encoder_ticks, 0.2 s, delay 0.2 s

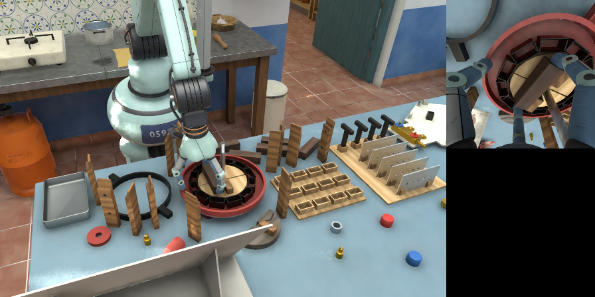R joints -1 26 111 7 36 -95, 449 27 69, 1 8 -100, 0 100 8, 103, tips 0 -56 148, 56 26 147, -55 25 147. Torso joints 280. Base. Camera 1129 -180 687, -75 29 -59, 36 93 1
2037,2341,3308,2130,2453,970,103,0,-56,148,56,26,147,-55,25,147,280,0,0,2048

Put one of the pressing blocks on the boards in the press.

2037,2342,3307,2130,2453,970,127,0,-72,147,64,35,147,-64,35,147,280,0,0,2048
